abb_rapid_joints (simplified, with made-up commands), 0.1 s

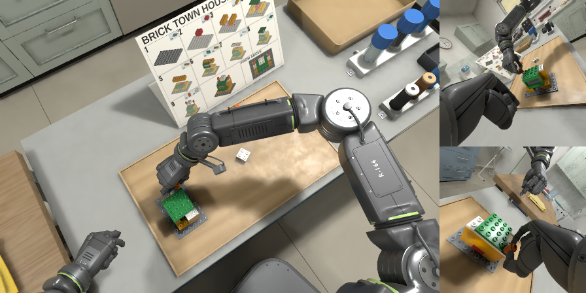R joints 94 35 -102 88 116 -47 -37, 546 -53 939, 0 3 -100, 19 98 3, 5, tips 15 26 90, 16 49 92, 6 38 52, -9 36 47, -18 35 42. L joints 85 57 -90 98 128 -44 -47, 527 136 976, 2 -32 -95, -32 89 -31, 0, tips 17 -37 67, 15 -40 104, 5 -37 62, -8 -34 55, -19 -32 50. Torso joints 691. Base. Camera 323 29 1733, 25 -28 -93, -73 -68 1
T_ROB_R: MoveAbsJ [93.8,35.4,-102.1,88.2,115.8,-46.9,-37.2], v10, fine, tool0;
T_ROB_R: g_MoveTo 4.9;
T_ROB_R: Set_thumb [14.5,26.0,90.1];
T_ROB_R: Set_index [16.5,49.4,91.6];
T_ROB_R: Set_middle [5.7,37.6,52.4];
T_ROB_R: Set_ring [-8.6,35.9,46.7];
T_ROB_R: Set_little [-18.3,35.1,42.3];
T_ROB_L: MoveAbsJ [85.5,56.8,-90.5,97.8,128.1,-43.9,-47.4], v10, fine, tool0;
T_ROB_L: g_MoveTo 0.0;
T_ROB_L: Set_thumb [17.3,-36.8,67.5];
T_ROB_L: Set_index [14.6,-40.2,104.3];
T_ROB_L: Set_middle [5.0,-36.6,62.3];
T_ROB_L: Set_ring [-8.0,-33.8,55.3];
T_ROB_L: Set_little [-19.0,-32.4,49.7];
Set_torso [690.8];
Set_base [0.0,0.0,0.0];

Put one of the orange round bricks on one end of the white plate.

T_ROB_R: MoveAbsJ [93.1,35.5,-102.0,88.3,115.7,-46.2,-37.4], v30, fine, tool0;
T_ROB_R: g_MoveTo 0.0;
T_ROB_R: Set_thumb [15.3,32.8,87.8];
T_ROB_R: Set_index [17.1,41.5,87.5];
T_ROB_R: Set_middle [5.7,37.6,53.2];
T_ROB_R: Set_ring [-8.7,36.2,46.4];
T_ROB_R: Set_little [-18.0,35.1,42.2];
T_ROB_L: Set_thumb [17.3,-36.9,67.5];
T_ROB_L: Set_index [14.6,-40.3,104.3];
T_ROB_L: Set_middle [5.0,-36.6,62.2];
T_ROB_L: Set_little [-19.0,-32.5,49.7];
Set_base [0.0,-0.1,0.0];
